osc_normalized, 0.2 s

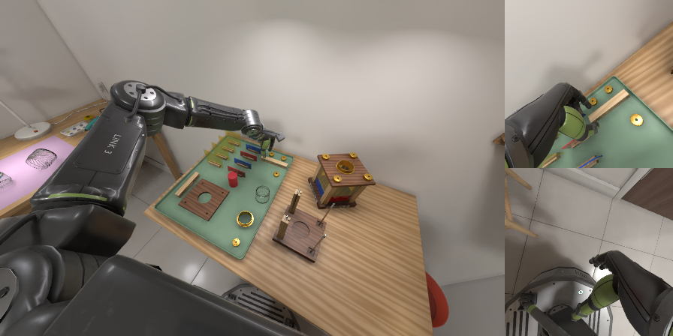R -63 -311 445, 37 52 -77, -38 -67 -64, 96, tips 15 -12 123, 21 106 124, 4 106 125, -13 107 122, -28 104 102. L 628 139 927, -1 -2 -100, -97 25 1, 18, tips 15 -24 124, 15 -71 126, 6 -43 74, -10 -40 66, -21 -39 59. Base. Head 19 48. Camera 95 25 1424, 63 22 -74, 32 -95 0

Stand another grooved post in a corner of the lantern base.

[0.001, 0.002, 0.002, 0.000, 0.000, 0.000, -1.00, 0.000, 0.000, 0.000, 0.000, 0.000, 0.000, 0.000, 0.000, 0.000, 0.000, 0.000, 0.000, 0.000, 0.000, 0.000, 0.088, 0.083, -0.080, 0.025, 0.005, 0.125, 0.63, 0.000, 0.000, 0.000, 0.000, 0.000, 0.000, 0.000, 0.000, 0.000, 0.000, 0.000, 0.000, 0.000, 0.000, 0.000, 0.000, 0.000, 0.000, 0.000, 0.000]
